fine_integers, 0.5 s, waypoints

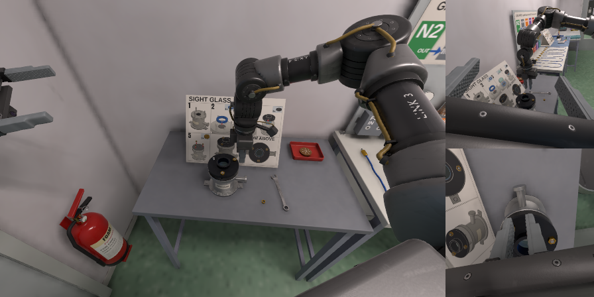R 540 -247 169, 1 0 -100, -93 37 -1, 18. L 554 182 476, 0 -100 4, -94 -1 -34, 110. Base. Camera 128 -27 640, 69 -25 -68, -34 -94 0
54043,-24698,16872,-17579,25986,-62,1819,55396,18183,47554,9974,-14308,14851,11000,0,0,0

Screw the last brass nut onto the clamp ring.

46559,-28796,10597,-27842,14464,23,3126,55420,18049,47581,9988,-14318,14844,11000,13,-1,-4
